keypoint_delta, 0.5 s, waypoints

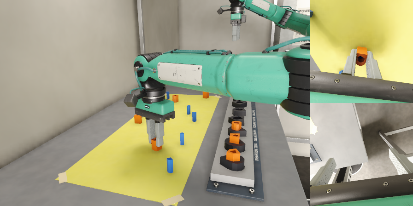R 429 59 1298, 0 100 0, 43 0 90, 110. L -13 296 607, 0 100 0, -70 0 71, 20. Base. Camera 326, -2 29 96, 100 5 0

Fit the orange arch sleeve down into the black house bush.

R500500500500500499500500499 L538452516523499490479500508 B500500500
